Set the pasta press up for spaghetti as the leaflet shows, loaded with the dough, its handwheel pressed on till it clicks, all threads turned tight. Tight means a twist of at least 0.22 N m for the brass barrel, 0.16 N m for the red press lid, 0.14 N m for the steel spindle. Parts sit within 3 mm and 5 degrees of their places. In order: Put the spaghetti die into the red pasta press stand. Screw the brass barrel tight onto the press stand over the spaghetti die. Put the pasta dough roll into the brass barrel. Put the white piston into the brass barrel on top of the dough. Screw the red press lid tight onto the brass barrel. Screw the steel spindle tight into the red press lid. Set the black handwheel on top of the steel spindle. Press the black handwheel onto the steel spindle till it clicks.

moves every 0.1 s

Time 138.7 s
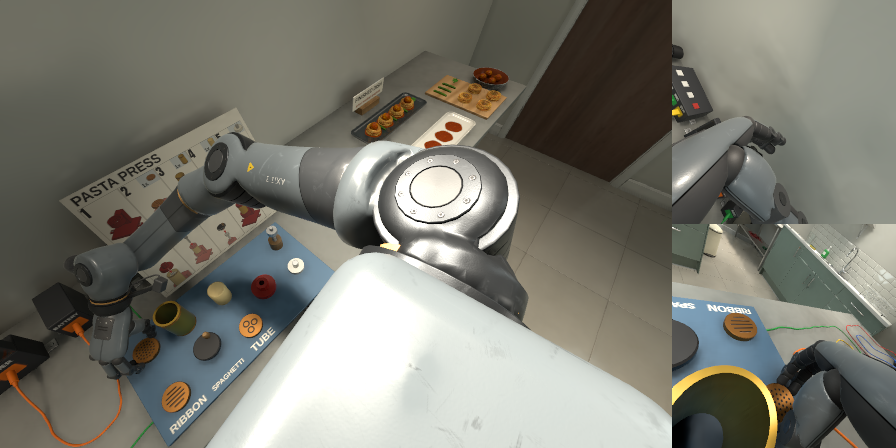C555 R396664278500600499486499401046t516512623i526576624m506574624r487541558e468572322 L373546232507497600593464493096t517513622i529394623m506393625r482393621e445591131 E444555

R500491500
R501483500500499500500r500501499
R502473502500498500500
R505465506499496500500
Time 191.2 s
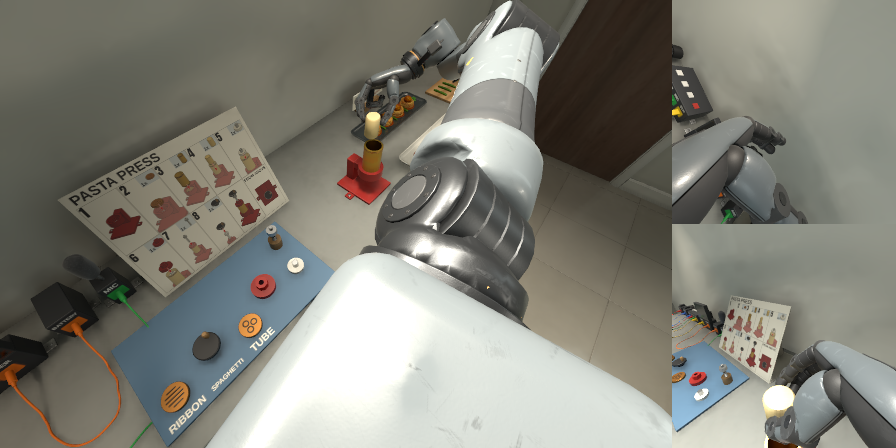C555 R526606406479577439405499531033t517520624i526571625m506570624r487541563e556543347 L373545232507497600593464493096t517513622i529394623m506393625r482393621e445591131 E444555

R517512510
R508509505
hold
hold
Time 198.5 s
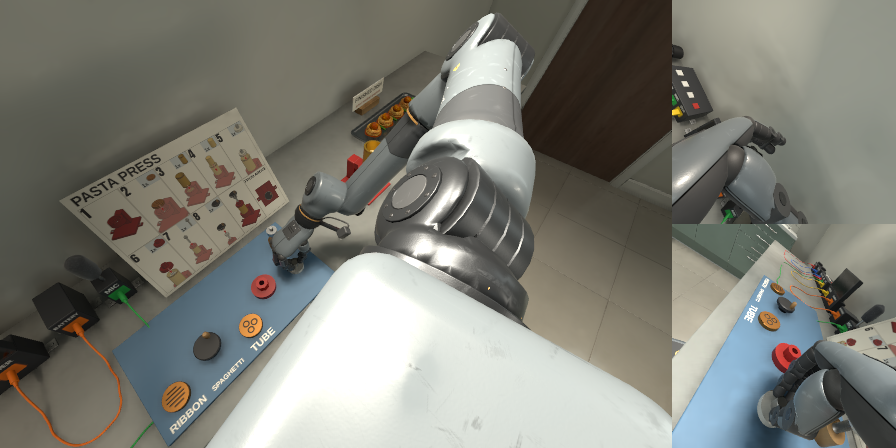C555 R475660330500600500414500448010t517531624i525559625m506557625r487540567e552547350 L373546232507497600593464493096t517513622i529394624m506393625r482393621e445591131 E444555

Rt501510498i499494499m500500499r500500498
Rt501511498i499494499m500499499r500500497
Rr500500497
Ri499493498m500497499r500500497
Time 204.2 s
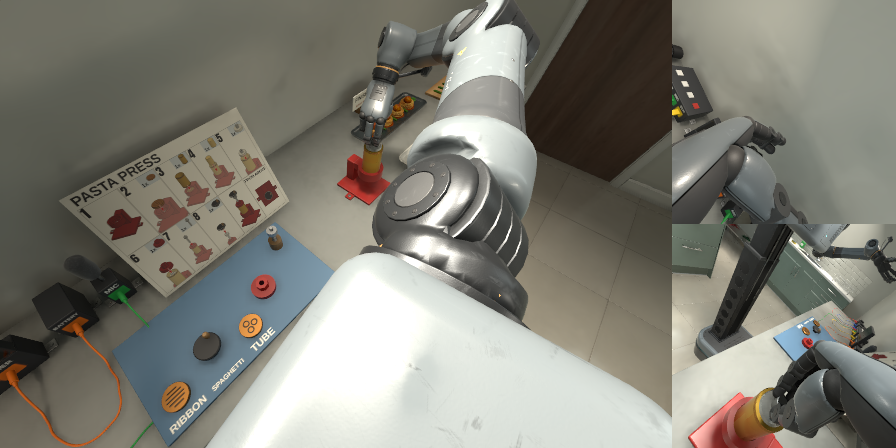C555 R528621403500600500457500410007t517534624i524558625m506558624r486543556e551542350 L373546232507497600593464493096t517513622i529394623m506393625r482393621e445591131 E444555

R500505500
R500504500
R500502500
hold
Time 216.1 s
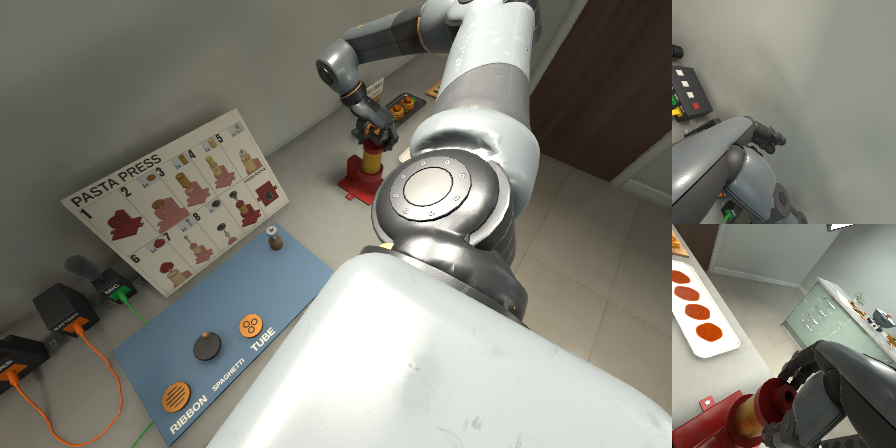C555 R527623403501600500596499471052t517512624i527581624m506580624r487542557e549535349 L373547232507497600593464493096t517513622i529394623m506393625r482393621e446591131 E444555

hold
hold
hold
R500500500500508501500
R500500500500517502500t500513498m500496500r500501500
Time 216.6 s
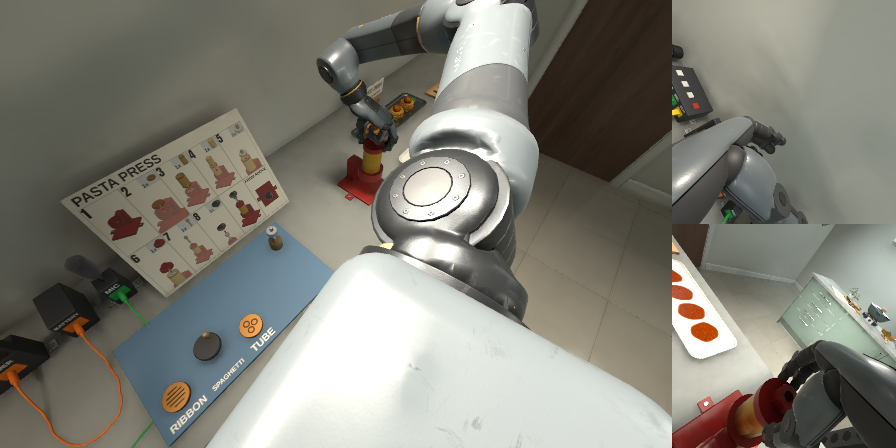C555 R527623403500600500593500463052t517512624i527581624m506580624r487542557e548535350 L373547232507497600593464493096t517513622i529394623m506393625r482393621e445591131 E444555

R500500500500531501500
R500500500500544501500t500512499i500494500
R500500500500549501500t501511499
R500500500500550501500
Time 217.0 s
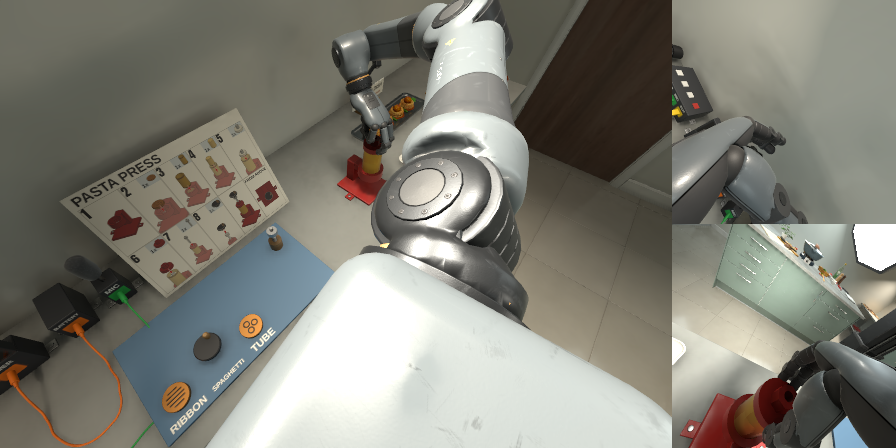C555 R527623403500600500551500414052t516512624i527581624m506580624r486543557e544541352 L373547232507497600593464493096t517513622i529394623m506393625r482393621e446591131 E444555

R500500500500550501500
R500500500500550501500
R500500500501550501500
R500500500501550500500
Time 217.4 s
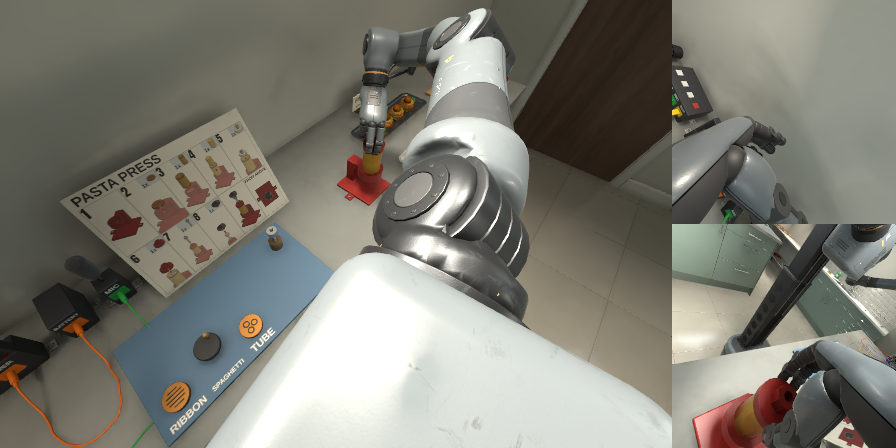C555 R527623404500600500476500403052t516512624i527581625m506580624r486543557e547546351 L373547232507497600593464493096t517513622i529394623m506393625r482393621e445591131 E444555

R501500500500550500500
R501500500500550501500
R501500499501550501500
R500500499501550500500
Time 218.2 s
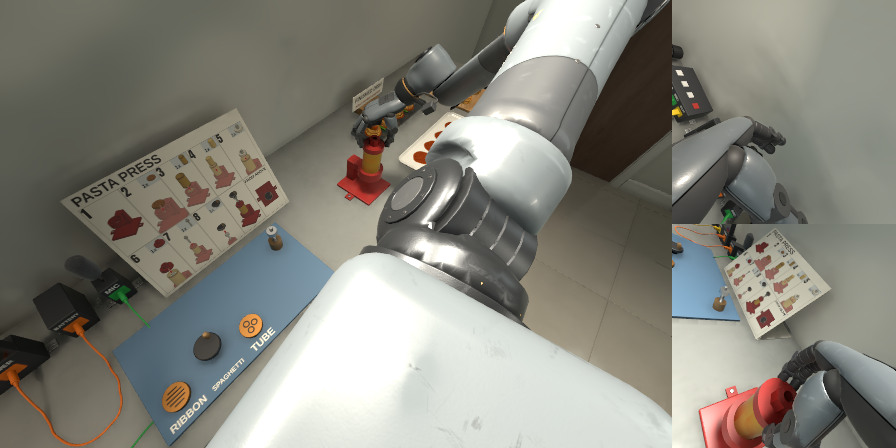C555 R528624404500600500402500520052t516512624i527581625m506580625r486543557e566524337 L373547232507497600593464493096t517513622i529394623m506393625r482393621e445591132 E444555

R500500499500550500500
R500500500500548500500
R500498500500536499500
R500496499500523499500t502511499i500495500m500498500
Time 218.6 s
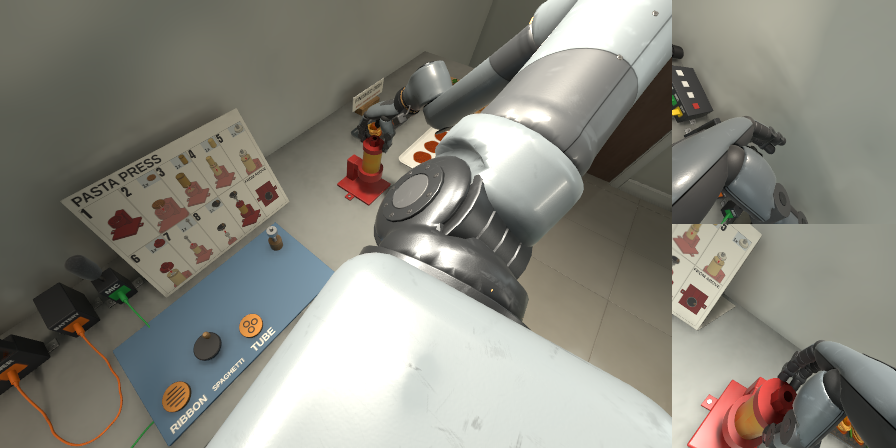C555 R528624404500600499429500571052t516512624i527581625m506580625r486543557e571516328 L373547232507497600593464493096t517513622i529394623m506393625r482393621e445591132 E444555

R500497500500511500500
hold
hold
hold
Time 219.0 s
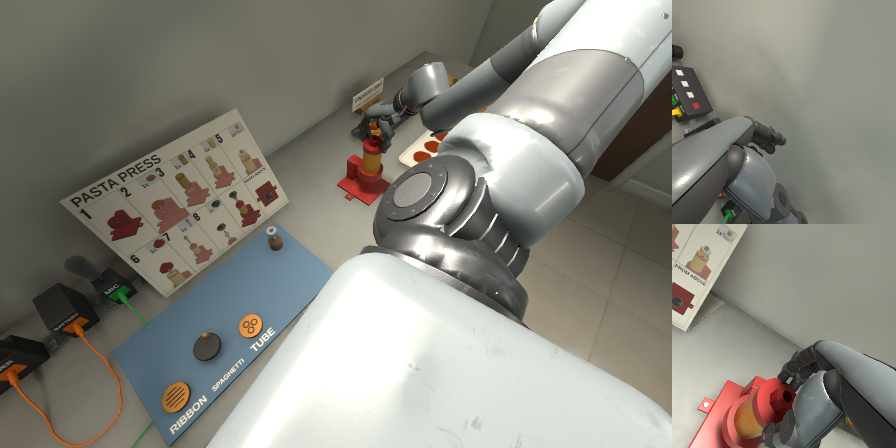C555 R528623403500600499437501577052t517512624i527582625m506580625r486543557e573516326 L373547232507497600593464493096t517513622i529394624m506393625r482393621e445591131 E444555

R498501500t501508500i500496500
R496503500500498499500t500503500i500499500m500499500
R497503499500495499500t501500500i500501500m500501500
R498503499500488500500t500499500i500502500m500502500
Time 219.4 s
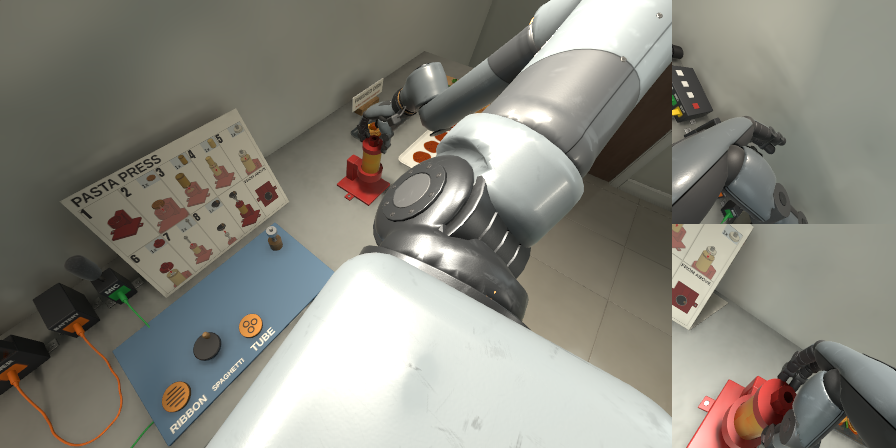C555 R527624404501600500432501574054t517510624i527582625m506581625r486543557e572517327 L373547232507497600593464493096t517513622i529394623m506393625r482393621e445591132 E444555

R497502500500472500500t500499500i500503500m500503500
R499501500500456500500t500498500i500503500m500503500
R501501499500449500500t500496500i501506500m500506500r500499501
R501502499500448500500t500494500i501506500m500507500r500499505
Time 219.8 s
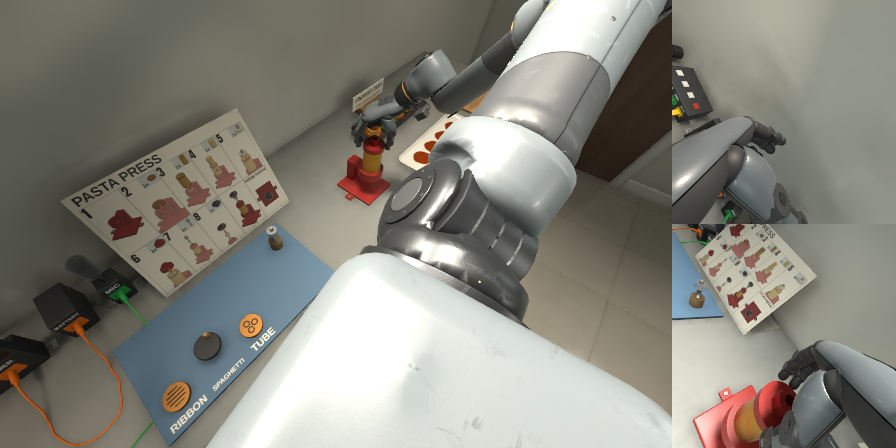C555 R527624403501600501402501518064t517506624i527587625m506586625r487542557e567521334 L373547232507497600593464493096t517513622i529394623m506393625r482393621e446591132 E444555

R501501499500447500500r500498506
R501500499500447500500t500498500r500498506
R501500498500447499500r500499505
R501500499500447499500
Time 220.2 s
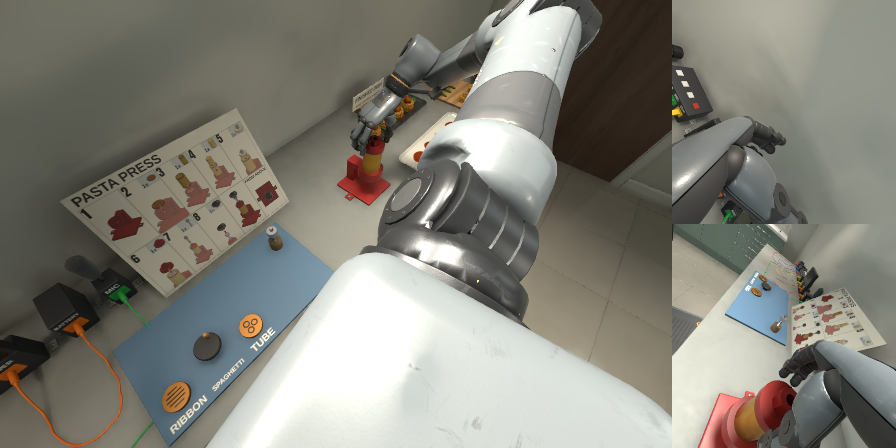C555 R527624403500600501419501441070t517503624i528590625m506590625r487540565e561535344 L373547232507497600593464493096t517513622i529394623m506393625r482393621e445591131 E444555

R501500500500447499500r500500502e471530520
R500500500500447499500
R499499500500447499500
R500500500500447499500
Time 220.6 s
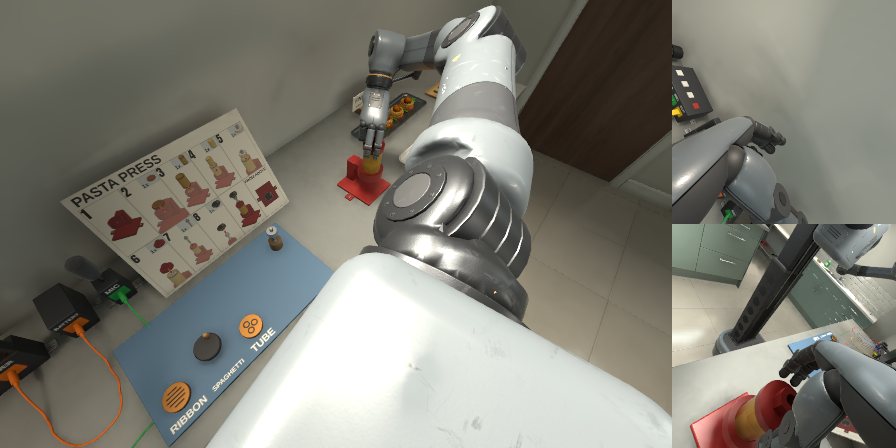C555 R528625403500600501485501401070t517503624i528590625m506590625r487540566e549545350 L373547232507497600593464493096t517513622i529394624m506393625r482393621e446591131 E444555

R500500500500448499500
R501499500500447499500
R501499501501447500500
R500499501501447500500
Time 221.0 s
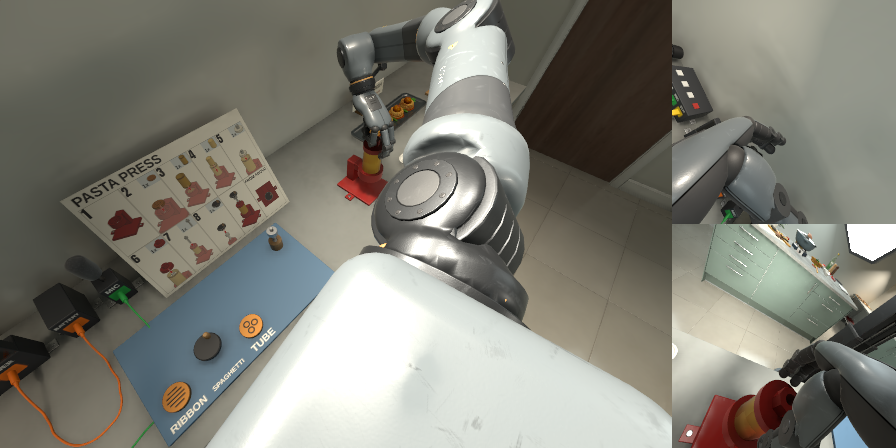C555 R528625403499600501561501420070t517503624i528590625m506590625r487540566e545542352 L373547232507497600593464493096t517513622i529394624m506393625r482393621e446591131 E444555

R500500501501447499500
R500500501501447499500
R500499501500448499500
R500499501500448500500
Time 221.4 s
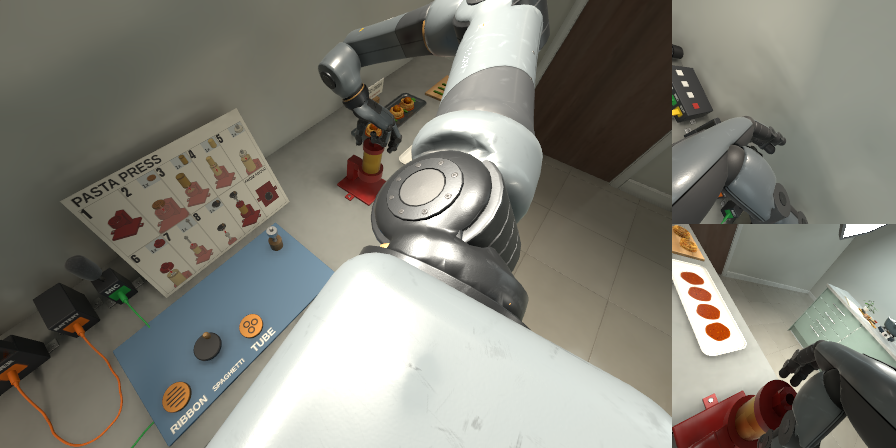C555 R528624404499600500599501489070t517503624i528590625m506590625r487540566e551535348 L373547232507497600593464493096t517513622i529394624m506393625r482393621e446591131 E444555

R500500501501448500500
R500500500501448500500
R500500500500449500500
R499500500500449500500
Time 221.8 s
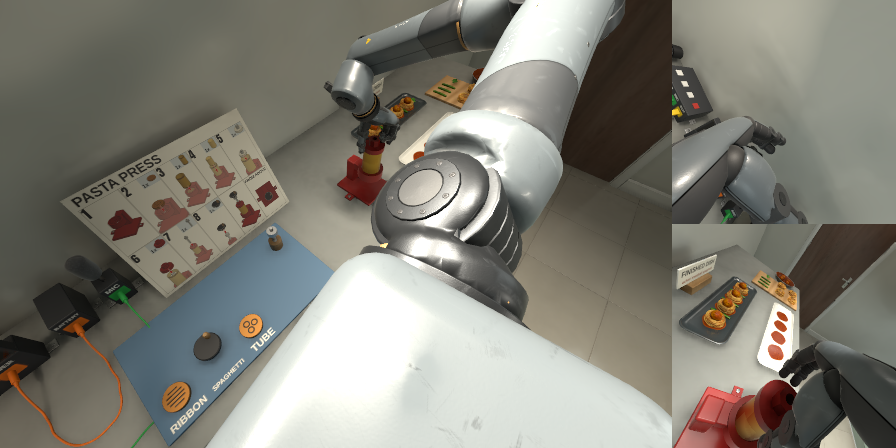C555 R528625404499600499577501563070t517503624i528590625m506590625r487540566e562527341 L373547232507497600593464493096t517513622i529394623m506393625r482393621e446591132 E444555

R499500500501448500500e525486475
R500499500501448500500
R500500500500450500500
R501501499499454500500
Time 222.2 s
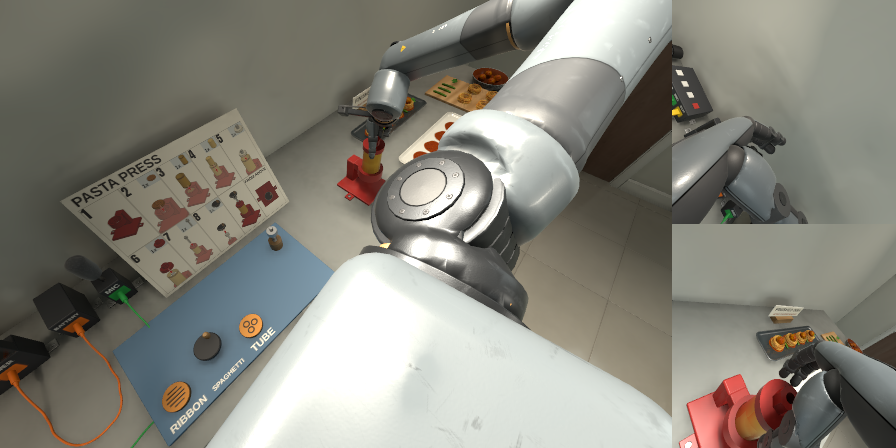C555 R527624404501600499510501599070t517503624i528590625m506590625r487540566e571521331 L373547232507497600593464493096t517513622i529394623m506393625r482393621e445591132 E444555

R501500500500470501500
R501499503501489501500
hold
hold
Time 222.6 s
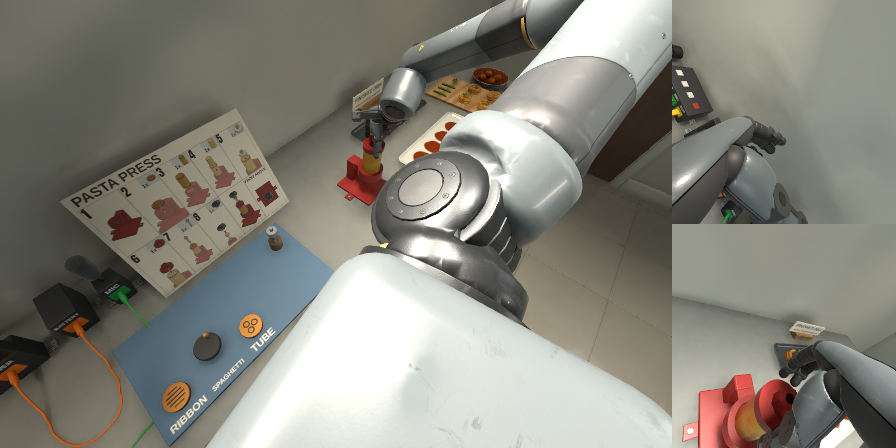C555 R527624404501600500492500600070t517503624i528590625m506590625r487540566e573519328 L373547232507497600593464493096t517513622i529394623m506393625r482393621e446591131 E444555

Rt500501500m500498500
Rt500505500i500496500m500495500
hold
Rt500505500i500496500m500495500
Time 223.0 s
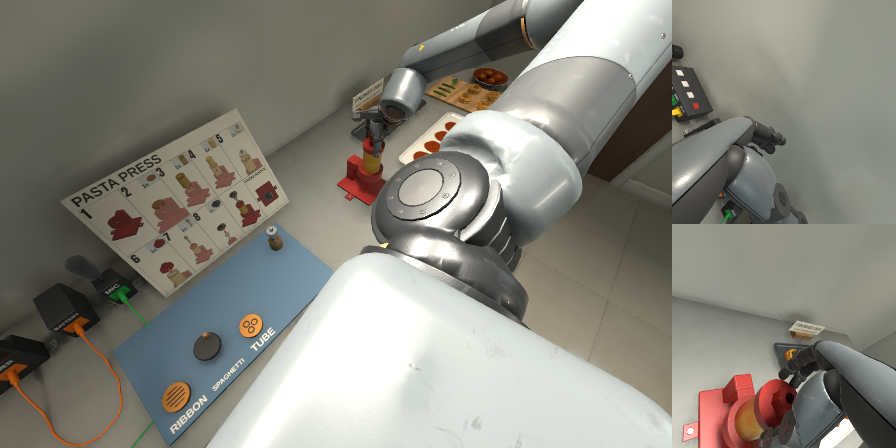C555 R527624404500600500492501600062t517507624i527587625m506585625r487540566e573519328 L373547232507497600593464493096t517513622i529394623m506393625r482393621e445591131 E444555

Rt500504500i500496500m500495500
Rt500504500i500496500m500495500
Rt500499500i500496500m500495500
Ri500496500m500495500
Ri500495500m500500499
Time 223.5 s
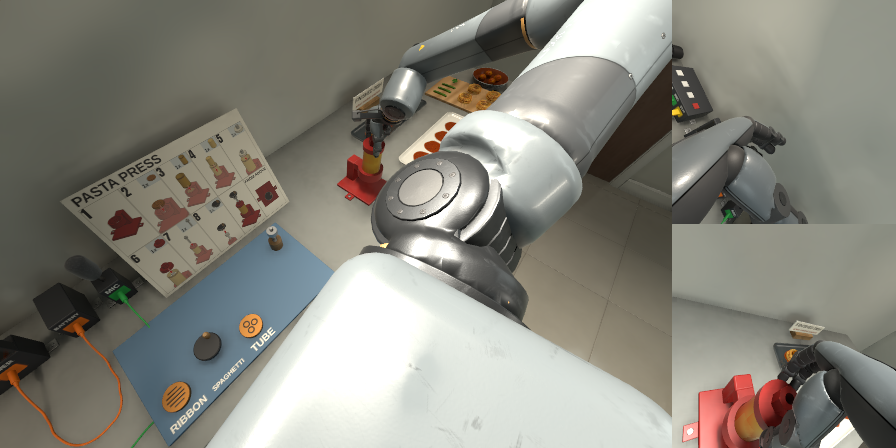C555 R527624404500600500492500600056t517507624i527581625m506580625r487540566e573519328 L373547232507497600593464493096t517513622i529394624m506393625r482393621e445591131 E444555

Ri500495500
Rt500502500i500500499m500498500
Rt500506500i500499500m500496500
Rt500510500i500496500m500494500r500500497
Rt500511500i500494500m500494499
Rr500500497
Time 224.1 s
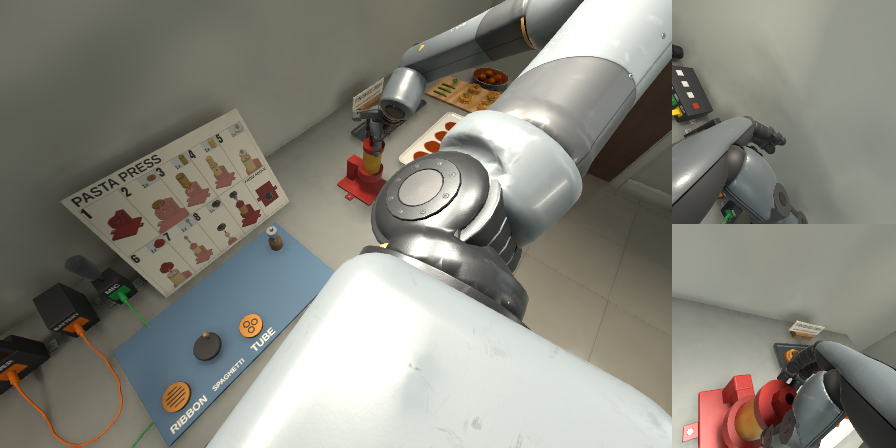C555 R527624404500600500492500600053t517509624i527580625m506579625r487540564e573519328 L373547232507497600593464493096t517513622i529394623m506393625r482393621e446591131 E444555

R500500499500505500500t501511499i500494499m500493498r500500497
R500501499500514500500r500500497
R501501500499528500500r500500497
R501500500499542500500
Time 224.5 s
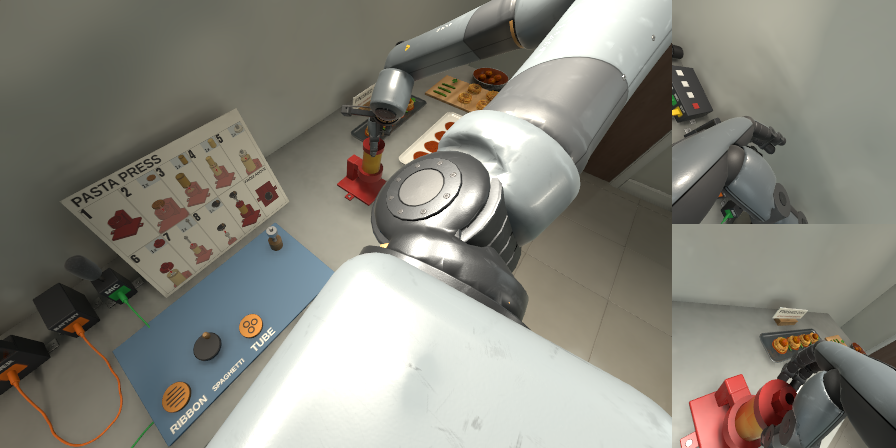C555 R528624404500600499515501599053t517510624i527580625m506579624r487540560e571520330 L373547232507497600593464493096t517513622i529394623m506393625r482393621e445591131 E444555

R500500500500550500500m500493499r500501497
R500500500500552500500
R500500499500553500500
R500500499500552499500r500501499
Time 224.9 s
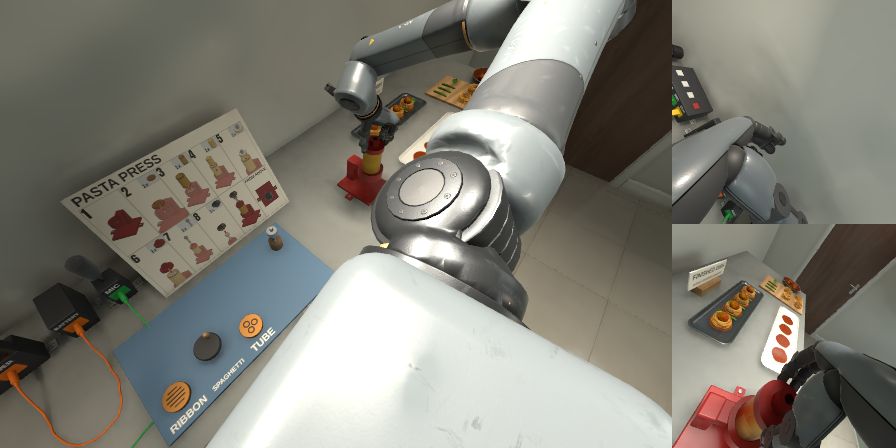C555 R528624404499600500585501553053t517509623i526579624m506578625r487541558e563526339 L373547232507497600593464493096t517513622i529394624m506393625r482393621e446591131 E444555

R500500499499552499500
R500500499499552500500
R499500499499551500500
R499500499500551500500
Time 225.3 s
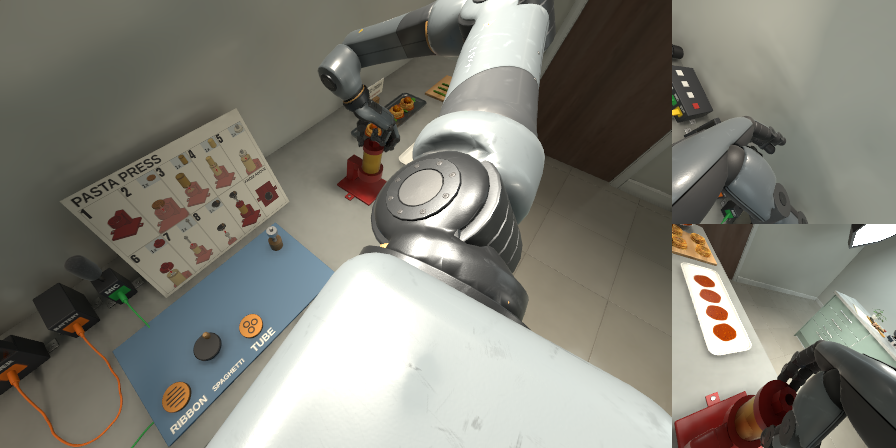C555 R528625403500600500597500477053t517509623i526579624m506578625r487542557e552534348 L373547232507497600593464493096t517513622i529394624m506393625r482393621e446591131 E444555

R499500499500551500500
R499500499499551500500
R499500499499551501500
R500500500500551501500
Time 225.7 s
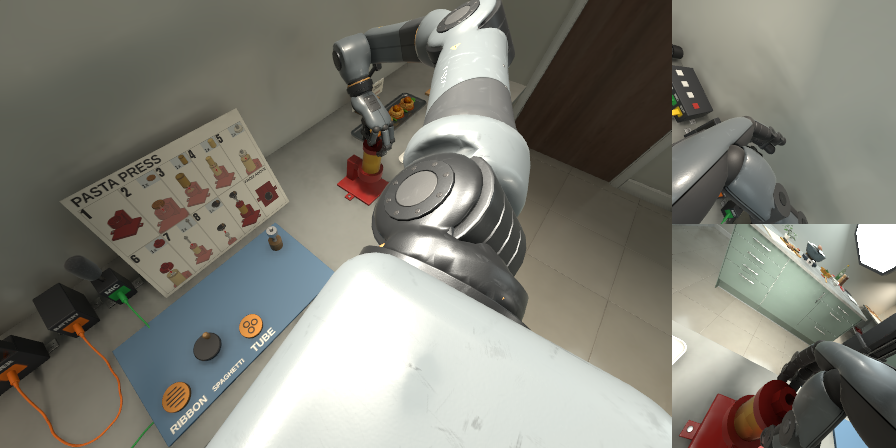C555 R528625403500600500552500415052t517509623i526579624m506578625r487542557e546543351 L373547232507497600593464493096t517513622i529394623m506393625r482393621e446591131 E444555

R500500500500550500500e498512501
R500500499500550500500
R500501500500551500500
R500500500500551500500
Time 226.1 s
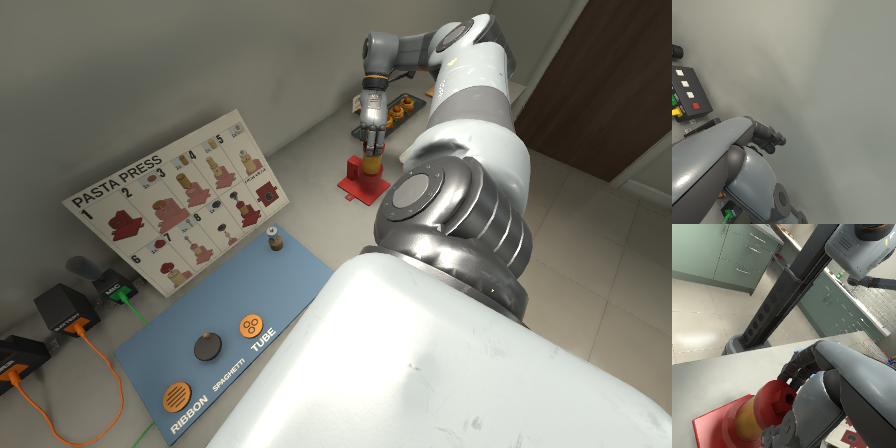C555 R528625403501600500477500403052t517509623i526579624m506578625r487542557e548547351 L373547232507497600593464493096t517513622i529394623m506393625r482393621e446592131 E444555

R500500500500551501500
R500500500500551501500
R500500500500551500500
R500500500500551500500
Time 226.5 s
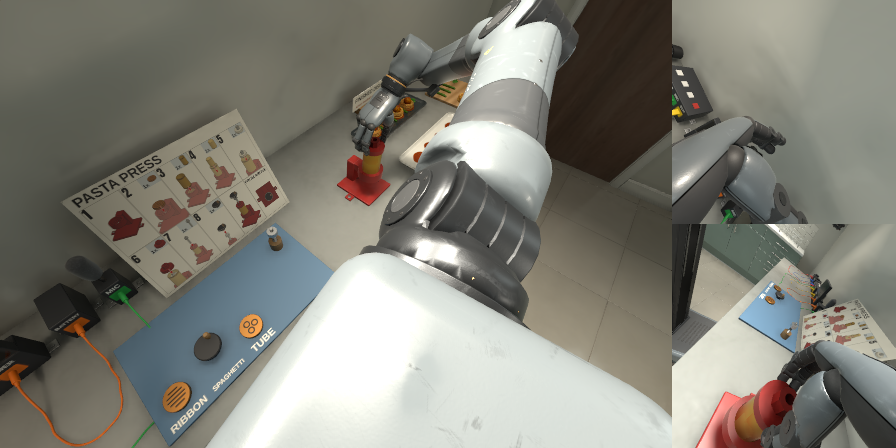C555 R527625403501600500415501447052t516509623i526579624m506578625r487542557e559540346 L373547232507497600593464493096t517513622i529394623m506393625r482393621e446592131 E444555

R500500500500551501500
R500500500500552501500
R501500500500552500500e513465476
R500501500501551500500
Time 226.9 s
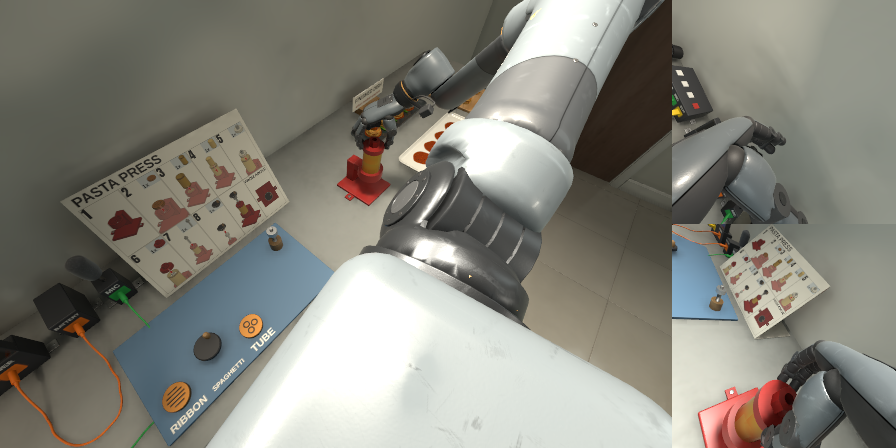C555 R527625404500600499403500522052t517509623i526579624m506578625r487542557e566523337 L373547232507497600593464493096t517513622i529394623m506393625r482393621e446591132 E444555

R500500500501550500500
R501500500500549500500
R501501499500534500500
R500501498500514499500
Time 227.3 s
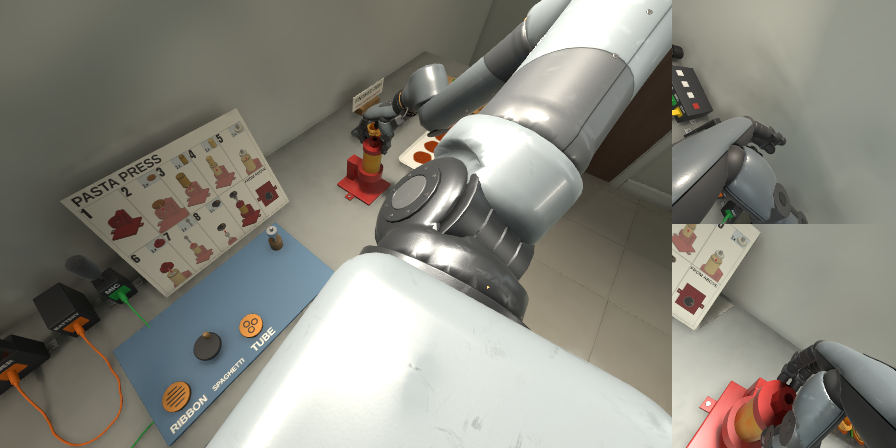C555 R527625404500600500432500573052t516509623i526578624m506578625r487542557e570516329 L373547232507497600593464493096t517513622i529394623m506393625r482393621e446591132 E444555

hold
hold
Rt502510500i500496500r500501499
R500501499500498500500t501504500i500498500m500497499
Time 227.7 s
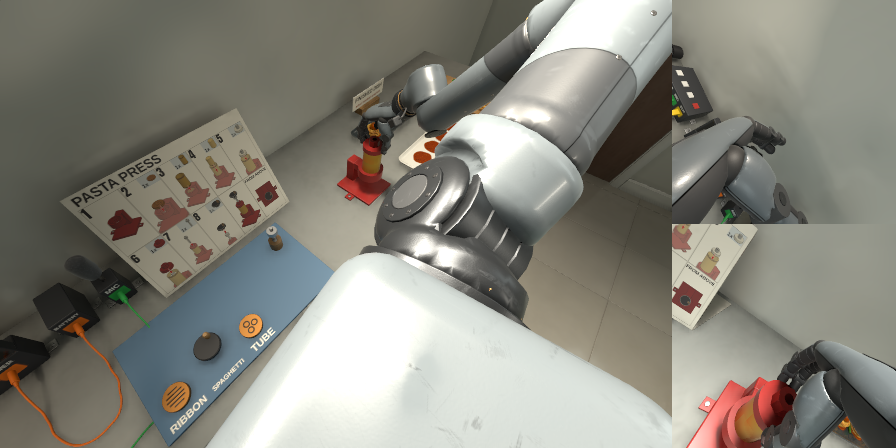C555 R527625404500600500432500573052t516509623i526579625m506578625r486543556e571516328 L373547232507497600593464493096t517513622i529394624m506393625r482393621e445591131 E444555

R500501499500494500500t500499500i500500499m500501500r500499500
R499501499500488499500i500501500r500499501
R499500500500472499500t500498500i500501500m500501500
R499500499500456500500t500498500i500502500m500502500
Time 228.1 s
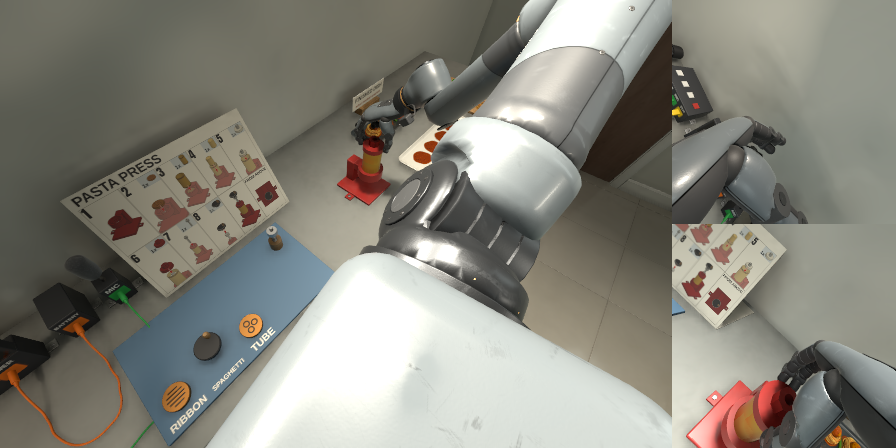C555 R527625404501600501412501548056t517507623i527580624m506580625r487542557e568517331 L373547232507497600593464493096t517513622i529394623m506393625r482393621e446591132 E444555

R500501498500449500500t500496500i500504500m500504500
R501501499500448500500t500493500i501509500m500511500r500499504
R501500499500448500500t500496500m500509500r500499505
R501499499500448500500t500499500r500499506
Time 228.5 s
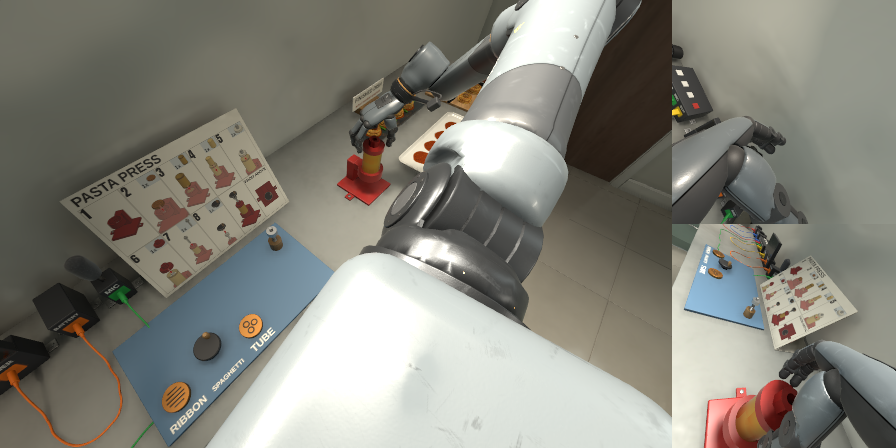C555 R527625403500600501404501472071t517502623i527589624m506590625r487541561e564529340 L373547232507497600593464493096t517513622i529394623m506393625r482393621e445591131 E444555

R500499500500448500500t500502500r500499505
R500500500500448500500r500500504e476535519
R500500500500448499500
R498498501501448499500
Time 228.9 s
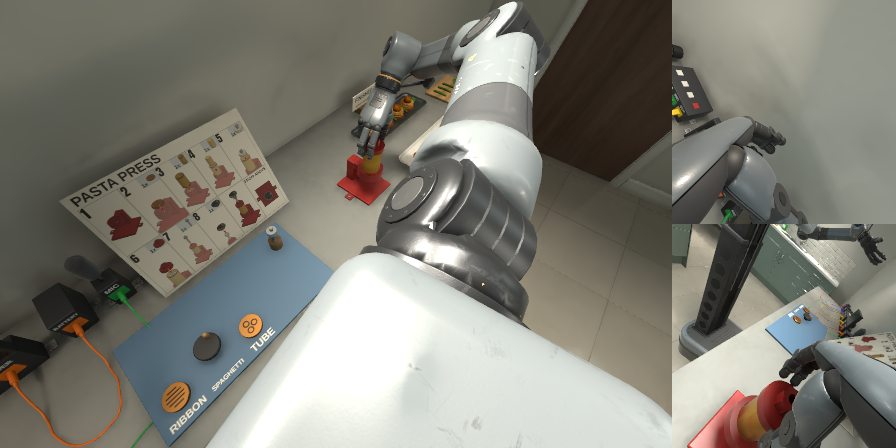C555 R528625402500600501452501412070t517503623i527589624m506590625r487541566e555543348 L373546232507497600593464493096t517513622i529394624m506393625r482393621e445591131 E444555

R499499501501448500500r500500501
R499498501500447500500
R499498501500447500500
R499499501501447500500
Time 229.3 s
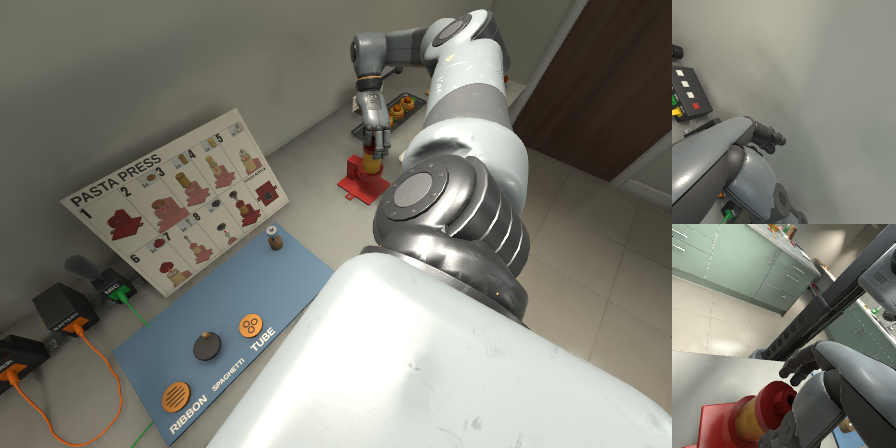C555 R528625403499600500529500404070t517503623i527589624m506590625r487540567e546546352 L373546232507497600593464493096t517513622i529394623m506393625r482393621e445591131 E444555

R499499501501448500500
R499499502501448500500
R499499501501447500500
R499499501501448500500
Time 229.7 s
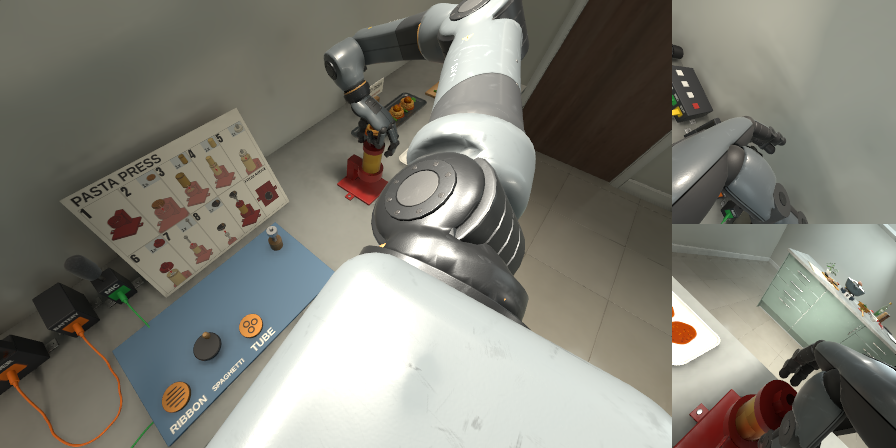C555 R528625403499600500589501454070t517503623i527589624m506590625r487540567e548539350 L373546232507497600593464493096t517513622i529394623m506393625r482393621e445591131 E444555

R499499501501449500500
R500499501501448499500
R500499501501448500500
R499500501500449500500
